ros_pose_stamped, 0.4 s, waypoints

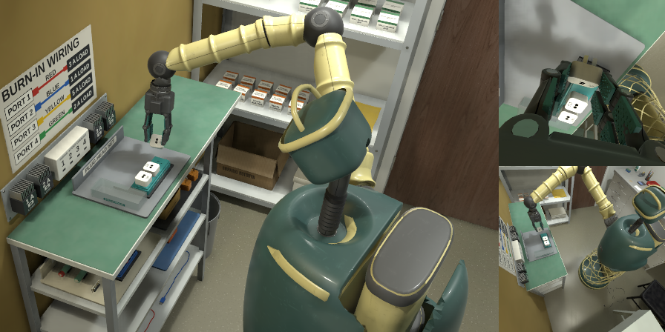R 746 -247 108, -8 20 -98, -91 -41 -1, 41. Base. Camera -232 854 1203, 39 -67 -63, -82 -56 9
pose: {position: {x: 0.7460, y: -0.2473, z: 0.1075}, orientation: {x: -0.835, y: 0.539, z: 0.089, w: 0.063}}
gripper: {position: 0.0409}
base: {forward: 0.0000, left: 0.0000, turn_left: 0.000}

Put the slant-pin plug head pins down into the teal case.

pose: {position: {x: 0.7282, y: -0.2354, z: 0.1053}, orientation: {x: -0.794, y: 0.550, z: 0.212, w: 0.150}}
gripper: {position: 0.0012}
